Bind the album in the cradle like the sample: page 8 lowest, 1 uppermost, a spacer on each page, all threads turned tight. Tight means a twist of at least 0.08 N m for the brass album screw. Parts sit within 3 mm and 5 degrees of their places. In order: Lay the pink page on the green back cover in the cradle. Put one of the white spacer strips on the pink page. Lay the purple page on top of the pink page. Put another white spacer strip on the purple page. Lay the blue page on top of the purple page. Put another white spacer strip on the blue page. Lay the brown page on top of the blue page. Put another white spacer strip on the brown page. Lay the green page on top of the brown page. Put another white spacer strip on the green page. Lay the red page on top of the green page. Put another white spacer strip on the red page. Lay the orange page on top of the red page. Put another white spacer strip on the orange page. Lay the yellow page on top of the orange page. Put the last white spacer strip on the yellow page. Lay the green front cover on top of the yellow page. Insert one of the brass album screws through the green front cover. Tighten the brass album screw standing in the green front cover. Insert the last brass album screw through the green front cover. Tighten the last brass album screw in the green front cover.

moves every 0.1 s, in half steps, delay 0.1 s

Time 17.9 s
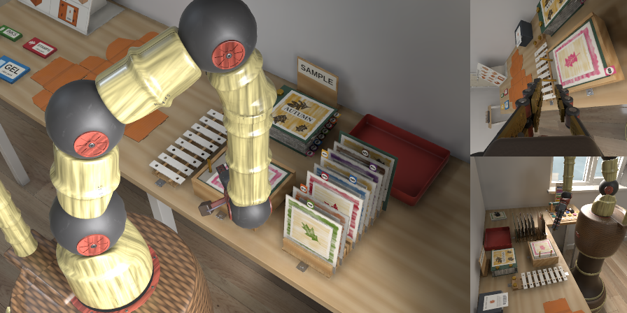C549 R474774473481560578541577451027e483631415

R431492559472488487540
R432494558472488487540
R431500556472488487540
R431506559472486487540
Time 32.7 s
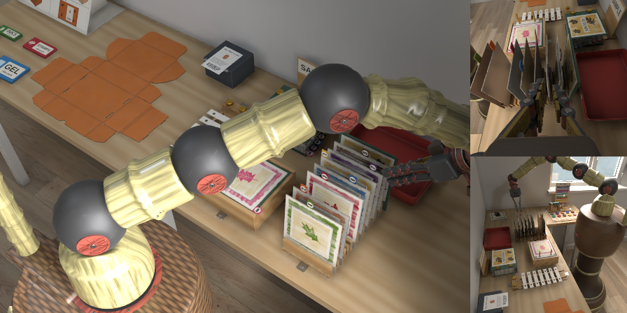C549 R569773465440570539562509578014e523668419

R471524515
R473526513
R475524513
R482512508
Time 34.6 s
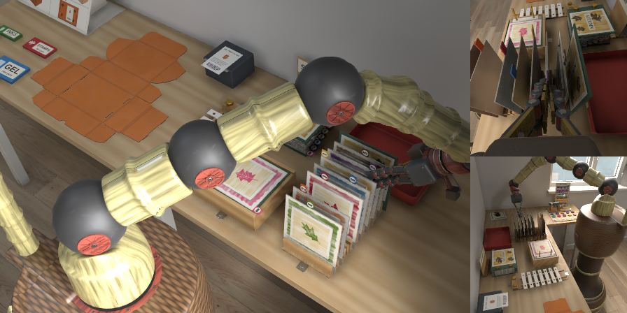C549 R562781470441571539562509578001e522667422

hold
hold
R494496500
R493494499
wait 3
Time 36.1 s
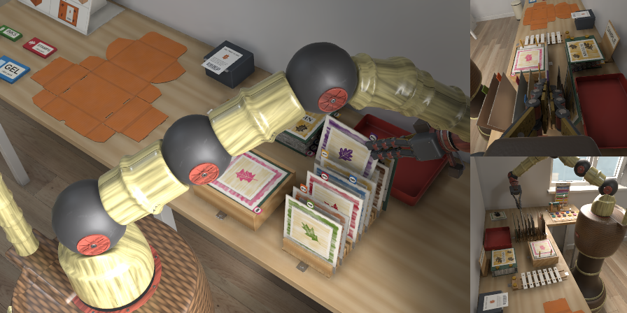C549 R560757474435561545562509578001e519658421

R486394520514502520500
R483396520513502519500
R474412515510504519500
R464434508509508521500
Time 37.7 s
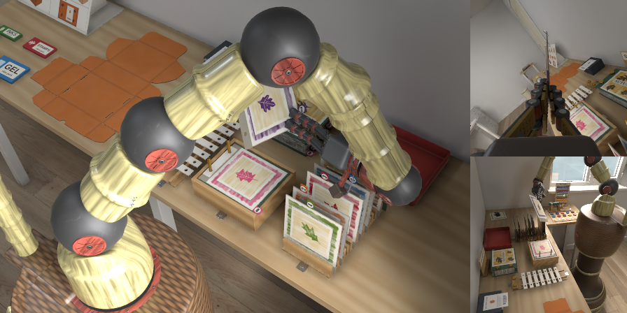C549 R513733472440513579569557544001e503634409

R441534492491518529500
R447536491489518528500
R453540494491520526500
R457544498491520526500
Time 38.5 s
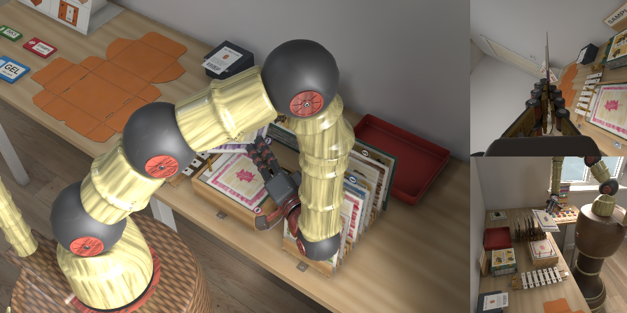C549 R493752470462504592547587516001e511646405

R484566507489520525500
R485570508491520526500
R485570508491520526500
R487570510491520526500
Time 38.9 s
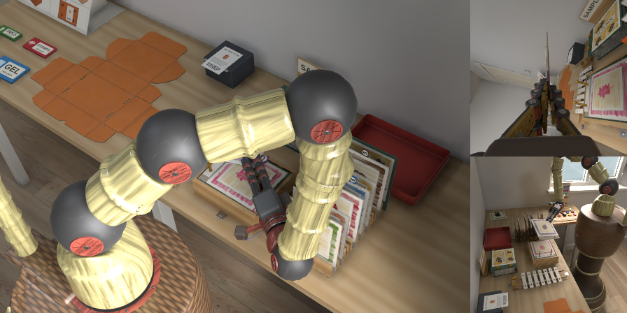C549 R490767471475504597530595504001e519662406

R487568510489520525500
R486564507492516522500
R489552504494510513500
R493540502498504506500
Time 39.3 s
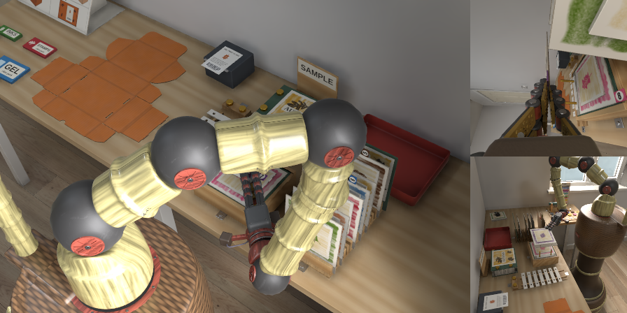C549 R488783473488506599512599495001e524679409

R497520500499502502500
hold
hold
R496504502500498500500
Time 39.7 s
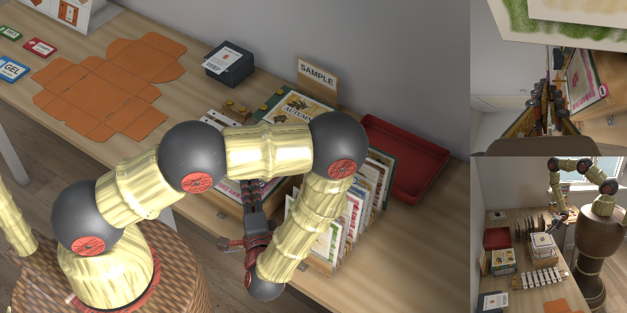C549 R487789474490507599509599493001e525685410

R496510505
R496510505
R497508500
R496510499
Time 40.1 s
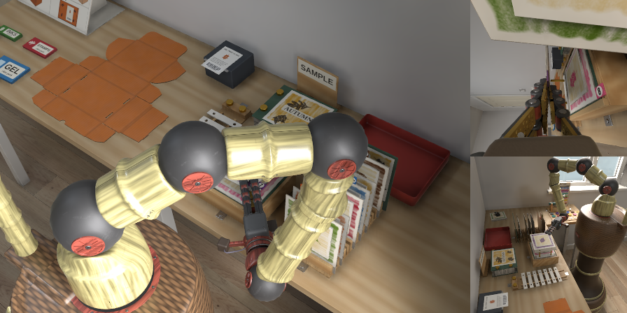C549 R487791475489507599509599494001e525687411

R496510499
R497506500
hold
hold
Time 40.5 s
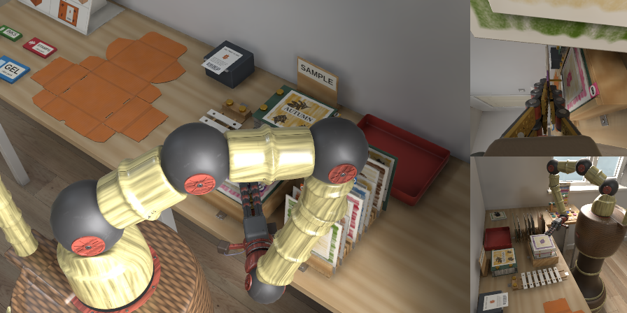C549 R487793474490507599509599494001e525690411

hold
R496514499500500497500
R496532499
R496538499498500499500
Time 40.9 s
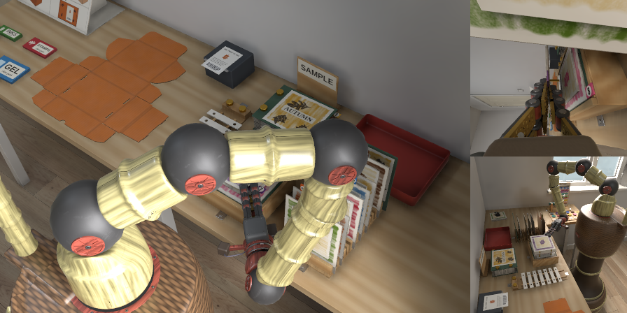C549 R487796474490508599510599493001e525691411

R497534500497500497510
R496520502497500497503
hold
hold
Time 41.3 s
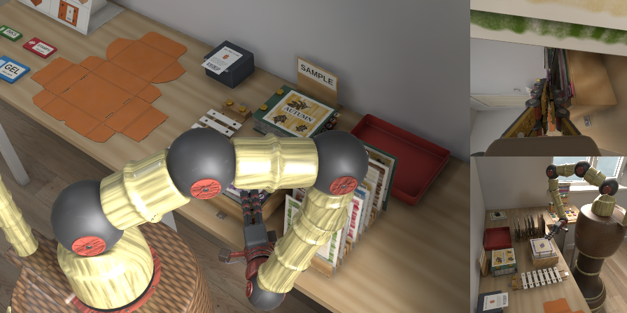C549 R487802475490509599511599492001e526698411

R496496499
hold
hold
hold
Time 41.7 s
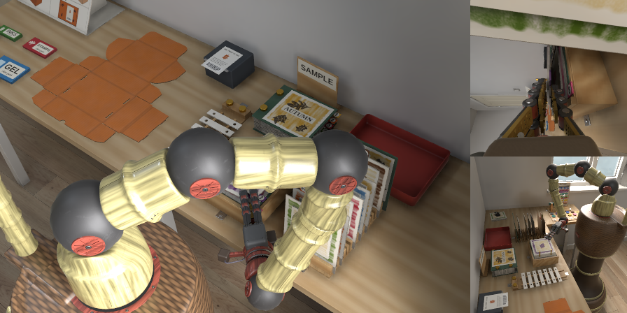C549 R486802475490509599511599492008e526698411

hold
hold
R503498487
R511498472
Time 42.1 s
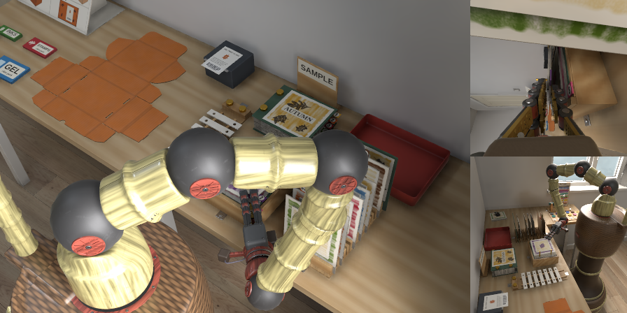C549 R486802474489509599511599492008e526698411

R515496461
R515496455
R512494449
R505488451498498499500
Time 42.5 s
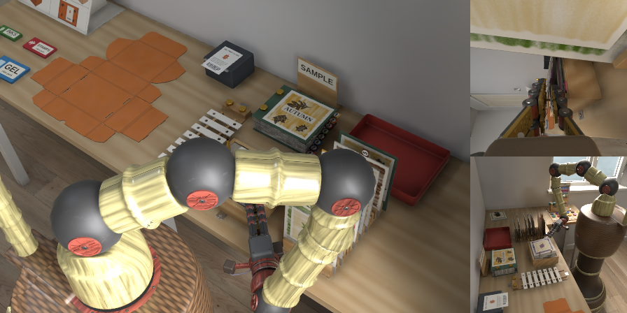C549 R490802465490509599511599492008e527697400

R497458476488494492500
R488428505476490488500
R480416520471486485500
R475418523471486485500
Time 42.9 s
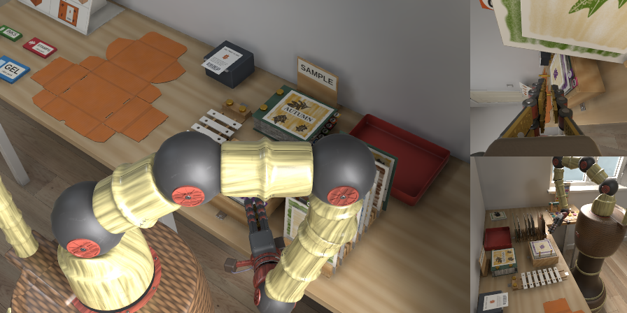C549 R489792462486521597517597481008e525681394

R472428526471486485500
R466440534471486485540
R458454546471486485540
R449466554471488485540
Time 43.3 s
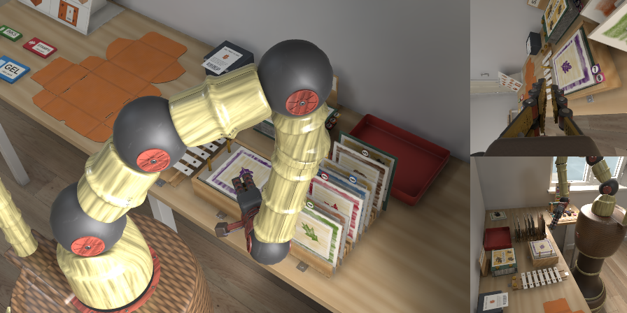C549 R482778469480545587530587462008e509647408

R441476560471488485540
R438484563471486485540
R438490563472486484540
R438492563473488485540
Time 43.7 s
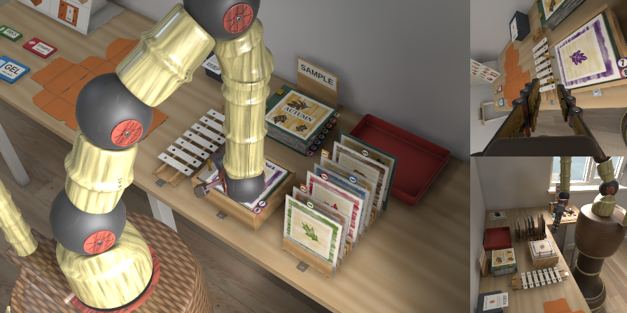C549 R470774482479566572544572447034e484627428

R438496563472488487540
R439502561471486485540e393470548
R441508563471486485540
R439514561471488485540
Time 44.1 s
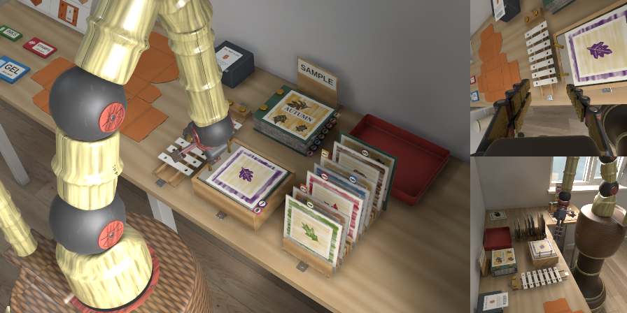C549 R457775496481582553556554437070e459617441

R442518561472488487540
R445522558474486488540
R458518543479490490540
R472512529487494491500
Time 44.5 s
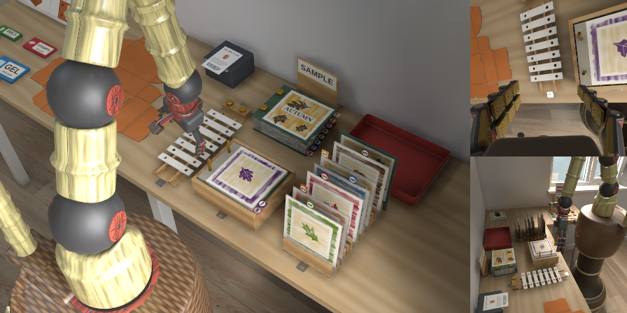C549 R444780510486594532567533434105e443617453

R479508519491496495500
R480508517491496495500
R479510519490496497500
R477518520488496495500
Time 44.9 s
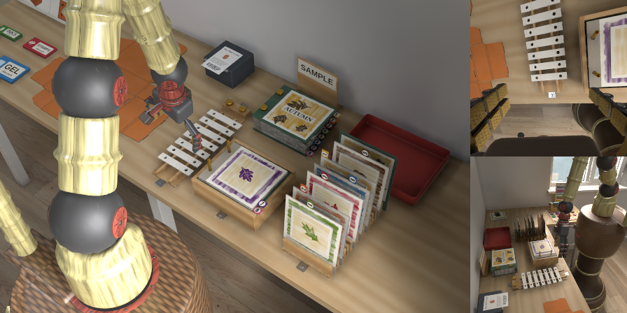C549 R439783515490597524571524434132e437619460

R477524520488494495500
R480524520490494494500
R483532517488494492500
R483550514487494494500
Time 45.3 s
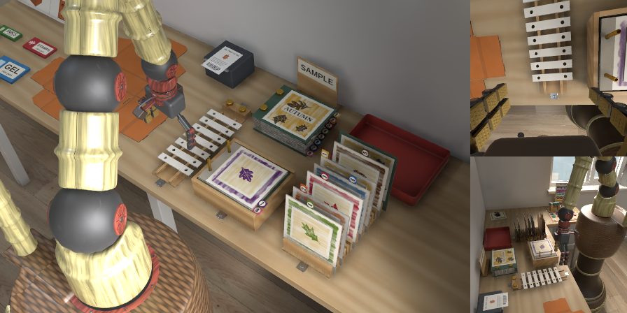C549 R435788520493599514575514435132e433624468

R487566510487496494500
R495574503490496494500
R500576497491496495500
R501578493493496496500
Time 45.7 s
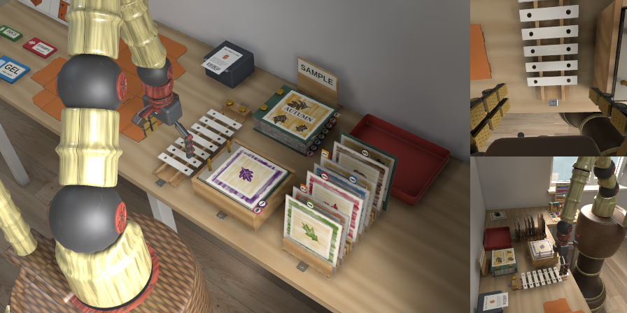C549 R432804522498600504577504437132e430636480

R501560493495496496500
R501526496
R500500497500500500500
hold
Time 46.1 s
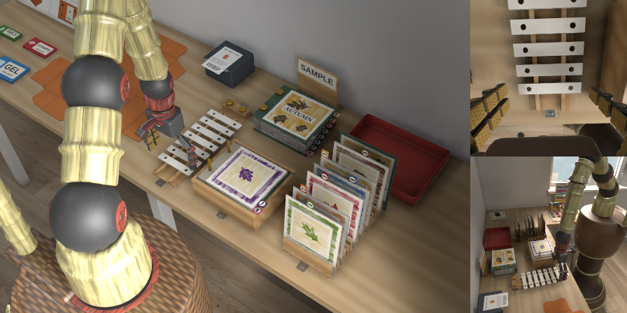C549 R433814522500600500579500438132e429646488

hold
R503510497
R503524497
R501530496
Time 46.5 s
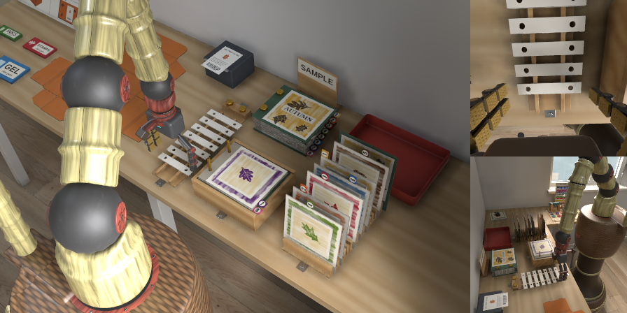C549 R433816521500600500579500438132e429647489

R500524497503502500500
R500512497
hold
R500496497
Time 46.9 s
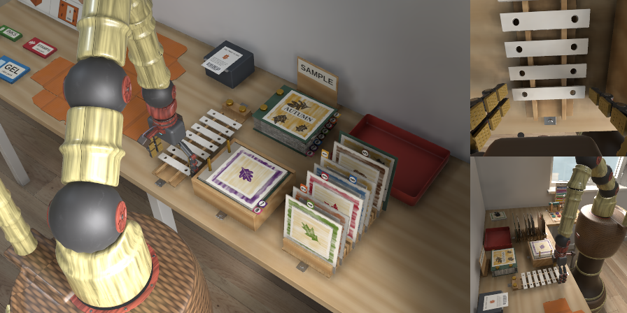C549 R433821521500600500578500437132e430652491

R500496497500500500480
hold
hold
hold
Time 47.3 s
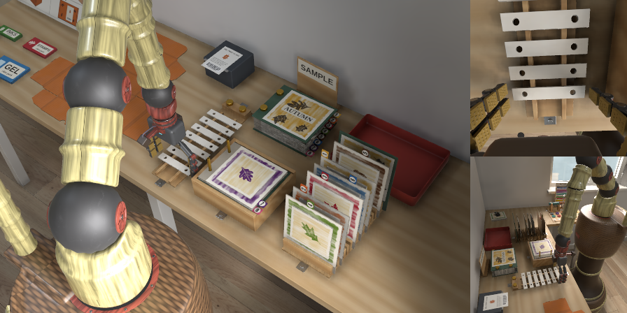C549 R433821521500600500578500437131e430652491

hold
hold
hold
hold
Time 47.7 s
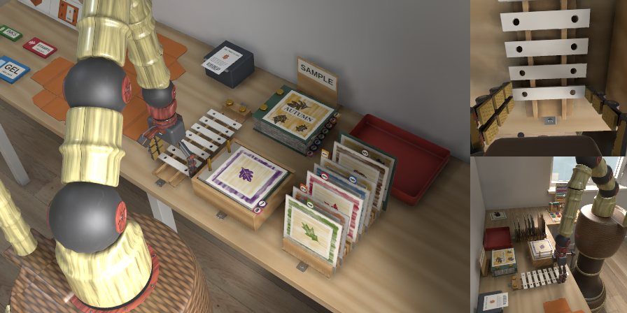C549 R433821521500600500578500437119e430652491

hold
R501498498500500500490
hold
hold
hold
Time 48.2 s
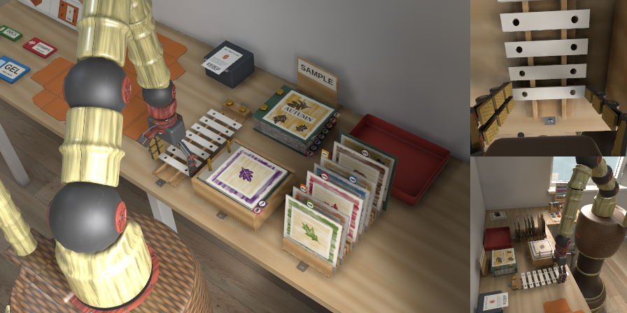C549 R433821521500600500578500437119e430652492

hold
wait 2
R500480497500498500500
R500464497500496500500
R503458497500486500500
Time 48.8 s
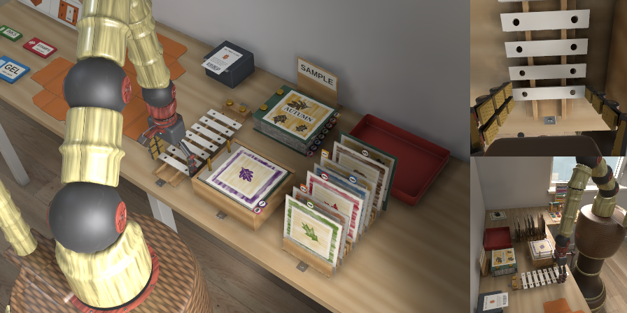C549 R433820521500600500578500438119e430651491

R507458495500476500500
R508458497500470500500
R508458497500466500500
R510458495500466500500
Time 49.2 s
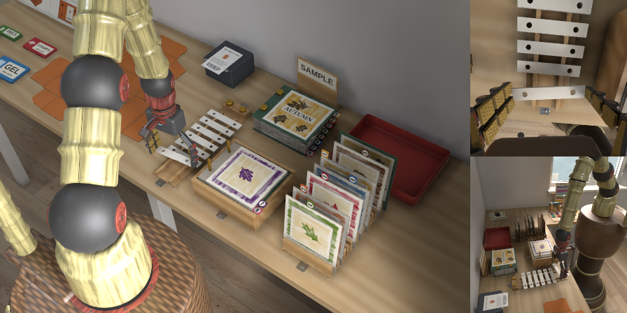C549 R434811521500600500587500451119e430644486

R510458495500466500500
R510458495500464500500
R510458495500464500500
R512458495500464500500
